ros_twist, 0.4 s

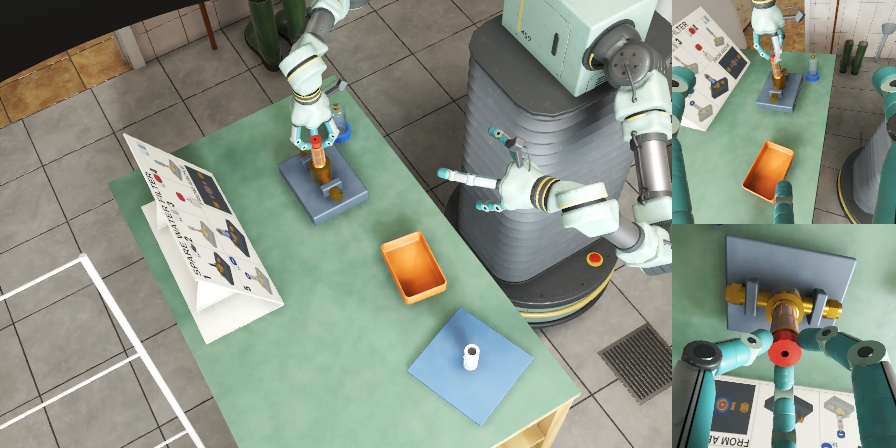R 615 -120 185, 0 0 -100, 36 93 0, 25, tips 0 -19 147, 19 11 147, -17 10 147. L 457 253 378, 29 -88 -39, -83 -43 36, 142, tips 0 82 147, 71 -41 147, -71 -41 147. Camera 1020 938 1603, -20 -50 -84, -87 49 -9

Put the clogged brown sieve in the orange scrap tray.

right_twist: {linear: {x: 0.002, y: -0.001, z: -0.001}, angular: {x: 0.00, y: 0.00, z: 2.09}}
right_gripper: {position: 0.007}
right_thumb: {thumb_x: 0.000, thumb_y: 0.017, thumb_z: -0.014}
right_index: {index_x: -0.023, index_y: -0.015, index_z: -0.016}
right_middle: {middle_x: 0.026, middle_y: -0.013, middle_z: -0.017}
left_twist: {linear: {x: 0.000, y: 0.000, z: 0.000}, angular: {x: 0.00, y: 0.00, z: 0.00}}
left_gripper: {position: 0.142}
left_thumb: {thumb_x: 0.000, thumb_y: 0.000, thumb_z: 0.000}
left_index: {index_x: 0.000, index_y: 0.000, index_z: 0.000}
left_middle: {middle_x: 0.000, middle_y: 0.000, middle_z: 0.000}
